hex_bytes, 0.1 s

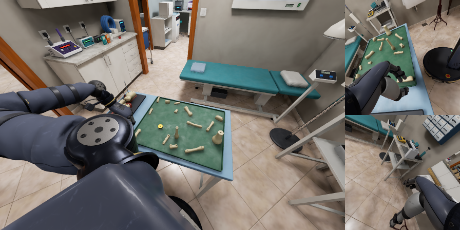R 570 306 -248, 0 100 0, 87 0 49, 96, tips 15 -12 123, 21 106 124, 4 106 125, -13 107 122, -28 104 102. L -249 490 361, -14 97 -19, -99 -13 3, 20, tips 15 -30 124, 24 -64 125, 6 -64 125, -10 -40 66, -21 -39 59. Base. Head 51 48. Camera 591, 0 74 67, 100 0 0

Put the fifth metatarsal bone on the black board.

8008008008008008000008008008008008008008008008008008008008008008007F17B27F28487818C7CC0800800800800800800800800800800800800800800800800800800800800
